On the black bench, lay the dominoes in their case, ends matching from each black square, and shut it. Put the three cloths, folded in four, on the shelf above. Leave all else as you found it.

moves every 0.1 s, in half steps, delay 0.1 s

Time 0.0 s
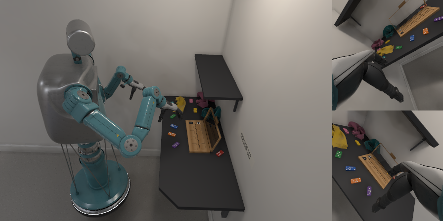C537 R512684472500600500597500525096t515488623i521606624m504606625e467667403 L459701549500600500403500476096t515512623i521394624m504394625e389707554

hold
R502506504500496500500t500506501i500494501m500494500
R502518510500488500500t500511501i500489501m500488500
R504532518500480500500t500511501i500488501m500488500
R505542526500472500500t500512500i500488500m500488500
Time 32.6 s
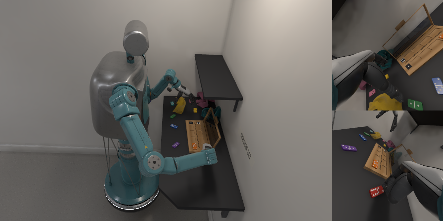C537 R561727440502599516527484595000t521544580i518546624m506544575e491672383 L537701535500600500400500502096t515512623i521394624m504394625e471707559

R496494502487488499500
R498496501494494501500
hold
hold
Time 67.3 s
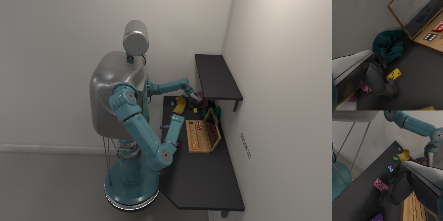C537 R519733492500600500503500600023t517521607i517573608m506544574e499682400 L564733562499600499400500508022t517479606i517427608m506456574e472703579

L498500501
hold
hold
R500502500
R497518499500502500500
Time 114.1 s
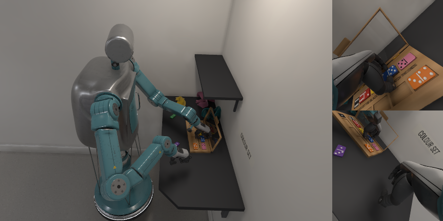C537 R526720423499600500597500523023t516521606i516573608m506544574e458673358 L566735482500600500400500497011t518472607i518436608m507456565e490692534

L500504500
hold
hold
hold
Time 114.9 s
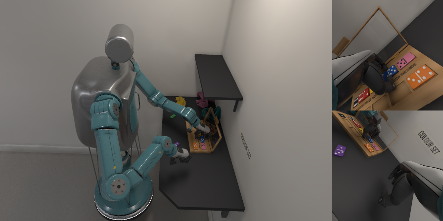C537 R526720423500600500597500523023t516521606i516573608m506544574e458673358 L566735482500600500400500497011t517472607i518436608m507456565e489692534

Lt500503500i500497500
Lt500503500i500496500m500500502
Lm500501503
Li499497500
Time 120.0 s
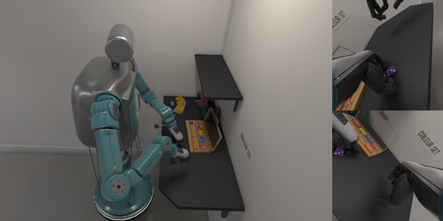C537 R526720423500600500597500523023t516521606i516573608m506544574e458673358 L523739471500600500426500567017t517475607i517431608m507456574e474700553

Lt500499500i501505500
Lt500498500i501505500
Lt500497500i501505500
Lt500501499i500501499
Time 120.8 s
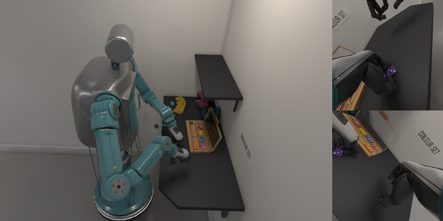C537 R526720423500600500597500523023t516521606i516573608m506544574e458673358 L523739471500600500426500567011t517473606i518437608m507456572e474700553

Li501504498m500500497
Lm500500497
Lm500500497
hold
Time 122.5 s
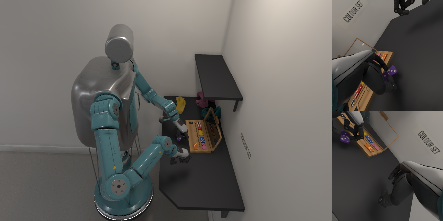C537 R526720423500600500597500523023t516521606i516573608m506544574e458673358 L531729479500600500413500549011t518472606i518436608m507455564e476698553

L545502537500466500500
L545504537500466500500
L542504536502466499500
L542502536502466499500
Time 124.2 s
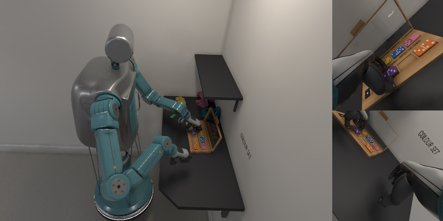C537 R526720423500600500597500523023t516521606i516573608m506544574e458673358 L553734496500600500400500495011t518472606i518436608m507455564e478698548

L500504500
L500504500
hold
hold
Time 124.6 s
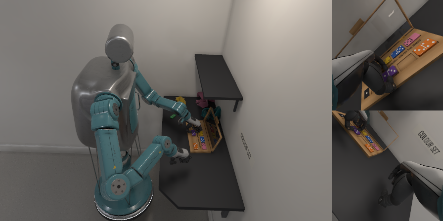C537 R526720423500600500597500523023t516521606i516573608m506544574e458673358 L553735496500600500400500495011t518472606i518436608m507455564e478699548

hold
L498500501
Lt499499500i500503499
Lt500499500i500501500
Lt500501500i500499500
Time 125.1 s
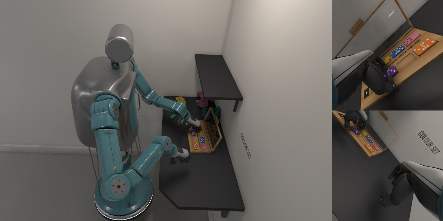C537 R526720423500600500597500523023t516521606i516573608m506544574e458673358 L553735497500600500400500495011t518472606i518436608m507455564e478699548

Li500498500
Lt500503500i500498500
Lt500503500i500496500m500500501
Lt500502500m500501505
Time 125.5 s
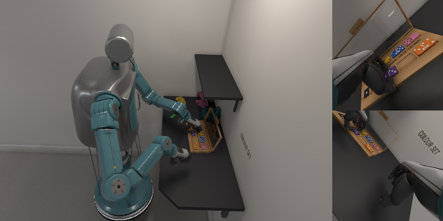C537 R526720423500600500597500523023t516521606i516573608m506544574e458673358 L553735497500600500400500495013t517473607i518435608m507455564e478699548

Li499497500m500501507
L500498500m500501507
L500486500m500500505
L498476501t499502500i500497500
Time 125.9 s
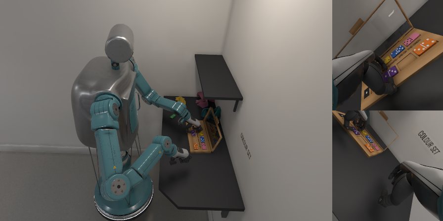C537 R526720423500600500597500523023t516521606i516573608m506544574e458673358 L553735497500600500400500495017t518475607i517431608m507456571e478699548

L493476510t499504500i500496500m500500502e504496514
L488482523e498496525
L480480539
L475476546
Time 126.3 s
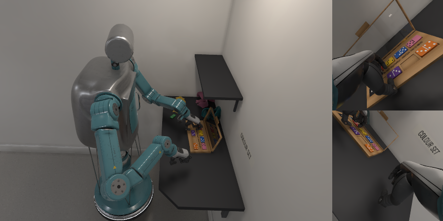C537 R526720423500600500597500523023t516521606i516573608m506544574e458673358 L551731499500600500400500495022t517479606i517428608m507457574e478698551

L479478540
L484484529
L492492517
hold
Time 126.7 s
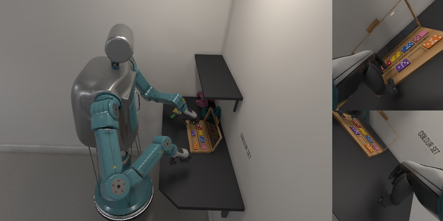C537 R525720423500600500597500523023t516521606i516573608m506544574e458673358 L547726507500600499400500495023t517479607i517427608m507457574e475698558

hold
hold
Le495506489
Le479518468
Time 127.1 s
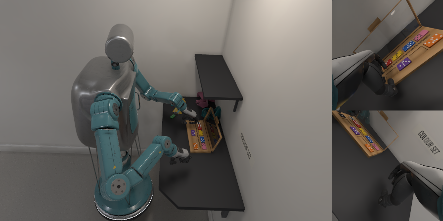C537 R526720423499600500597500523023t516521606i516573608m506544574e458673358 L547726508500600500400500495023t517479607i517427608m507457574e474698559

Le469524450
Le466524443
Le468520444
hold
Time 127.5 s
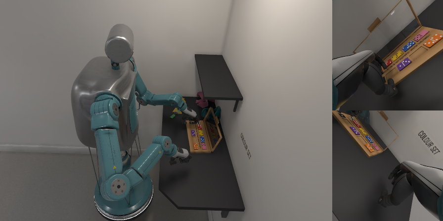C537 R525720423500600500597500523023t516521606i516573608m506544574e458673358 L547726508500600499400500495023t517479607i517427608m507457574e469702550

hold
hold
L492500510502506499500
L482500523502514499500e486498541
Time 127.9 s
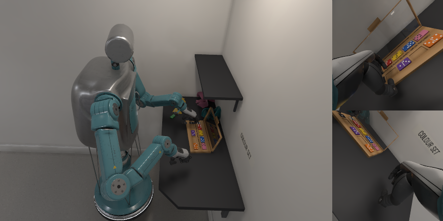C537 R526720423500600500597500523023t516521606i516573608m506544574e458673358 L547726508500600500400500495023t517479607i517427608m507457574e466704546

L471502539500522500500e476496563
L463502549500526500500
L458500554500530500500
L458500554500532500500
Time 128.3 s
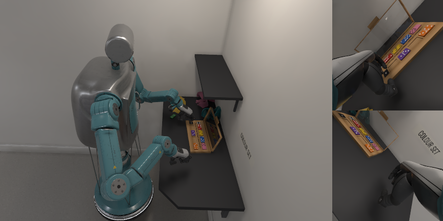C537 R526720423499600500597500523023t516521606i516573608m506544574e458673358 L540726517500600500401500512023t517479607i517427608m507457574e461703558

L461502555500530500500
L462502552500528500500
L469500543501524502500
L476500530501518502500
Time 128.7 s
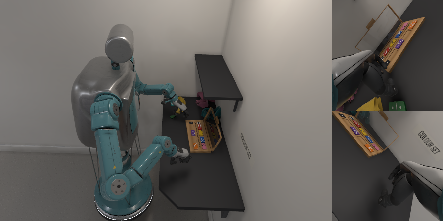C537 R526720423500600500597500523023t516521606i516573608m506544574e458673358 L531726528501600501406501534023t517479607i517427608m507457574e452698575

L488500516500510500500
hold
hold
hold
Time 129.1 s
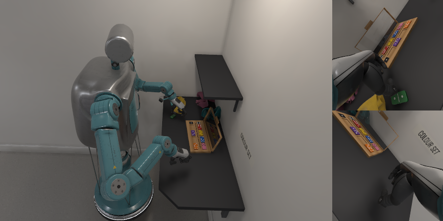C537 R526720423499600500597500523023t516521606i516573608m506544574e458673358 L529726531501600501408500540023t517479607i517427608m507457574e449694581

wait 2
Le492514477
Le484528455
L500502500e481534443
Le483532438
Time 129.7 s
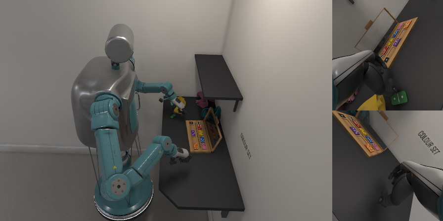C537 R526720423500600500597500523023t516521606i516573608m506544574e458673358 L529726531501600501408500539023t517479607i517427608m507457574e447697577

Le486528439
Le492516458
hold
hold
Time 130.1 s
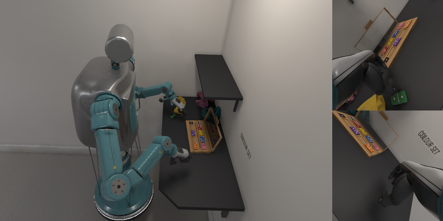C537 R525720423500600500597500523023t516521606i516573608m506544574e458673358 L529726531501600500408500539023t517479607i517427608m507457574e444703565

hold
hold
L494500507500506500500
L488502516498512501500
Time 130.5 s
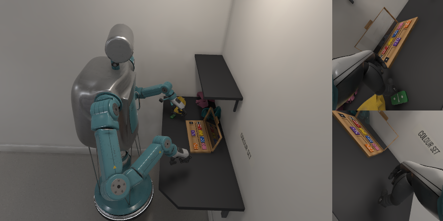C537 R526720423500600500597500523023t516521606i516573608m506544574e458673358 L529726531501600501408500540023t517479607i517427608m507457574e444703565

L479504527498520501500
L474508534500524500500
L472512535500524500500
L475518531498522501500
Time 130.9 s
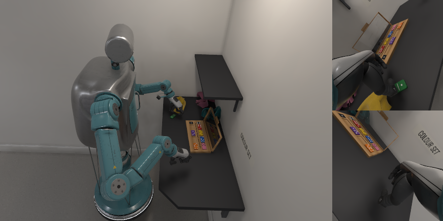C537 R526720423500600500597500523023t516521606i516573608m506544574e458673358 L525727537501600500415500553023t517479607i517427608m507457574e441699572

L480522524499516503500
L486522517501510502500
L493512508
hold
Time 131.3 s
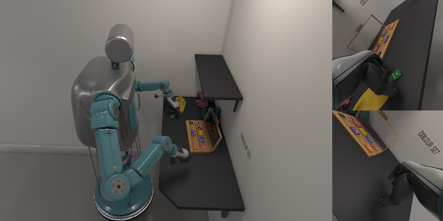C537 R526720423499600500597500523023t516521606i516573608m506544574e458673358 L521732542500600500421500562023t517479607i517427608m507457574e436696579

hold
hold
L502504499
L500510500
L500516500
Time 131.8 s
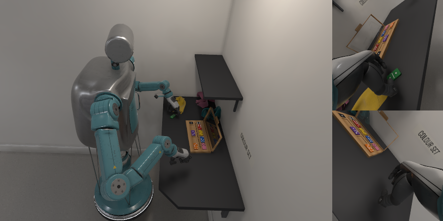C537 R525720423500600500597500523023t516521606i516573608m506544574e458673358 L521732542500600500421500562023t517479607i517427608m507457574e436695579

L500520500
L501522502
L500522500
L500518500
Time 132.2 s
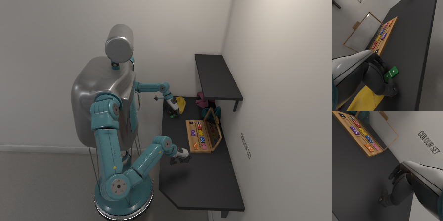C537 R526720423500600500597500523023t516521606i516573608m506544574e458673358 L521737542500600500421500562023t517479607i517427608m507457574e435696578

L500512500
L500506500
hold
hold
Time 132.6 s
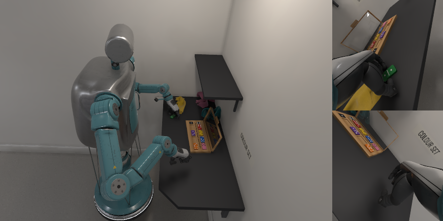C537 R526720423500600500597500523023t516521606i516573608m506544574e458673358 L521739542500600500421500562023t517479607i517427608m507457574e435696577

Lt500497500i500503500
Lt500495500i500505500
Li500505500
Lt501497500i501505500
Li501505500
Lt501498500i501505500
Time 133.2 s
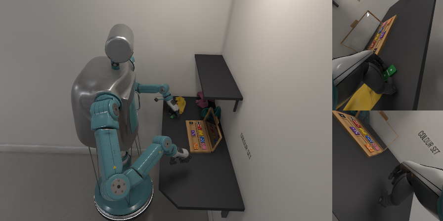C537 R526720423500600500597500523023t516521606i516573608m506544574e458673358 L521739542500600500421500562015t517475607i517432608m507457574e435696577

Lt500498500i500505500
Li500501500
Lt500499499i500502499
Lt500498498i501503498m500500497
hold
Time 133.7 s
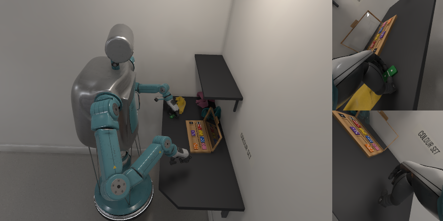C537 R525720423500600500597500523023t516521606i516573608m506544574e458673358 L521739542500600500421500562012t517473607i518436608m507457574e435696577

Lt500497499i501505498m500500497
Lm500500497
Lm500500497
Lm500500497
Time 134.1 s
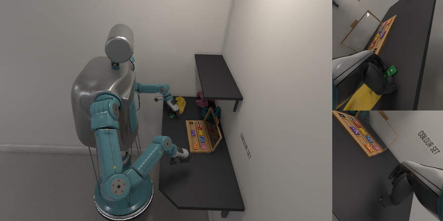C537 R525720423500600500597500523023t516521606i516573608m506544574e458673358 L521739542500600500421500562011t518472606i518436608m507457570e435696577

hold
Lm500500497
L500500500
L500494500e500502496
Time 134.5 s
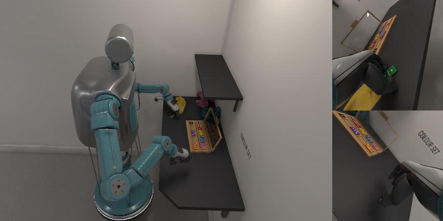C537 R525720423500600500597500523023t516521606i516573608m506544574e458673358 L521739542500600500421500562011t518472607i518436608m507456566e435696577

L500486500m500499498e501502497
L502480499
L502480499
L507480492499496498500
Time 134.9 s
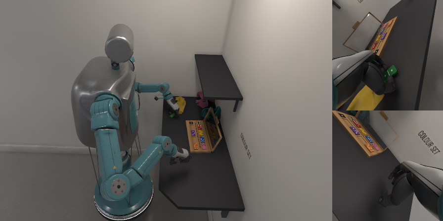C537 R525720423499600500597500523023t516521606i516573608m506544574e458673358 L521736542500600500421500562011t518472607i518436608m507456564e435696577

L514478483499490498500
L524476471500484500500
L536476462500480500500
L542480457500474500500
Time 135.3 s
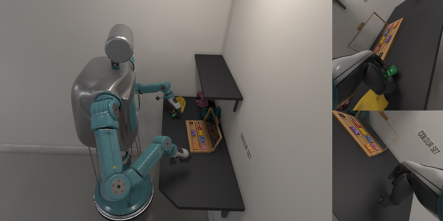C537 R525720423500600500597500523023t516521606i516573608m506544574e458673358 L525731538500600500416500555011t518472607i518436608m507455564e438698574

L544488456500470500500
L546496455500470500500
L545502454500470500500
L547502453502470499500
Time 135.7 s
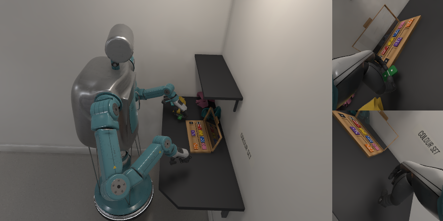C537 R525720423500600500597500523023t516521606i516573608m506544574e458673358 L534729528500600500406500535011t518472607i518436608m507455564e447703562

L547502453502470499500e545506454
L547502453500470500500e553496476
L546504455500468500500e556492484
L545508458499470498500e554490483
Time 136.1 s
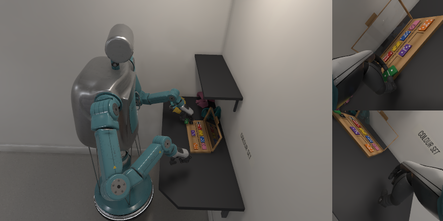C537 R526720423500600500597500523023t516521606i516573608m506544574e458673358 L545729518500600500401500513011t518472607i518436608m507455564e458705552

L542512461499474498500e548490485
L529518476499484498500e534490493
L515522489500494500500e518494505
L505516498
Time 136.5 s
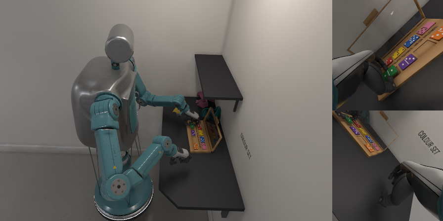C537 R526720423500600500597500523023t516521606i516573608m506544574e458673358 L552733511500600500400500497011t518472607i518436608m507455564e468703549

hold
hold
hold
hold
L498502501500498500500e501498506
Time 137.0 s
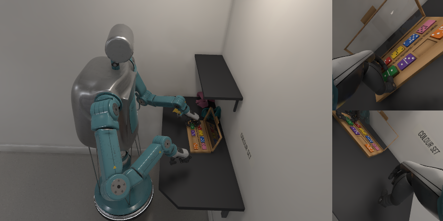C537 R525720423500600500597500523023t516521606i516573608m506544574e458673358 L552734511500600500400500497011t518472607i518436608m507455564e469702550

L499504503500496500500e502496510
L499504503500496500500e506496513
L501504502500496500500e506496513
L500504500
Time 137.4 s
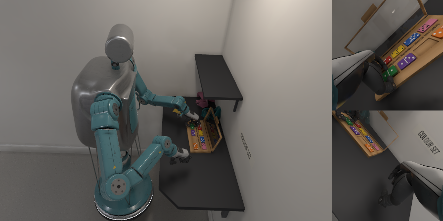C537 R525720423499600500597501523023t516521606i516573608m506544574e458673358 L552735512500600500400500495011t518472607i518436608m507455564e469702552

L500504500
hold
hold
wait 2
Li500504499
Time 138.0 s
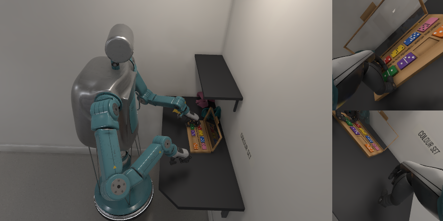C537 R526720423500600500597500523023t516521606i516573608m506544574e458673358 L552735512500600500400500494011t518472607i518436608m507455564e470702552

Lt500499500i500501500
Lt500501500i500499500
Lt500502500
Lt500503500i500498499
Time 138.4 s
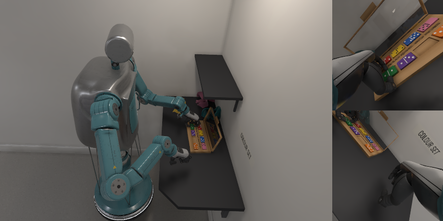C537 R525720423500600500597500523023t516521606i516573608m506544574e458673358 L552735512500600500400500494012t518473607i518435609m507455564e470702552

Lt500503500i500497499
Lt500503500i500496500m500500501
Lt499501500m500501505
L500498500i499498500m500501507
